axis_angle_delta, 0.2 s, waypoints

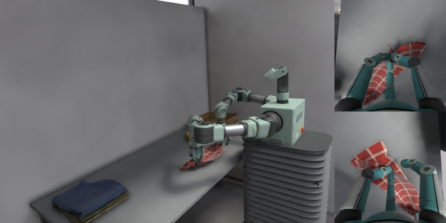R 410 25 848, 0 0 -100, -52 85 0, 19, tips 0 -5 145, 31 18 146, -9 8 145. L 412 330 847, 0 0 -100, 48 88 0, 2, tips 0 10 146, 7 -4 148, -7 -5 145. Base. Camera -368 1459 1492, 64 -73 -24, -76 -64 -8

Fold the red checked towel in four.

right position: 1.1 0.0 0.9; gripper: 0.4; thumb: 0.0 0.8 -0.4; index: 0.0 0.0 0.0; middle: 1.1 -0.9 -0.7
left position: 1.0 0.0 0.8; rotation: 0.80 0.03 -0.60 0.1; gripper: 4.5; thumb: 0.0 -3.3 -2.5; index: -4.0 2.3 -4.3; middle: 3.5 2.1 -3.6
base: 0.0 0.0 0.0
